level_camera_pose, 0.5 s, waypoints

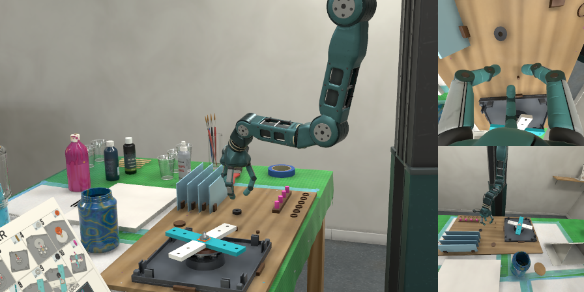R 40 633 1824, 0 100 -1, 60 -1 -80, 44, tips 0 -30 152, 27 15 153, -26 15 153. Base. Camera 753, -1 25 97, 100 3 0
R510658706500600499560499420044t500500500i500500500m500500500 B500500500

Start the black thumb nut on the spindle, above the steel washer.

R511671724500600500556500417044i499500500
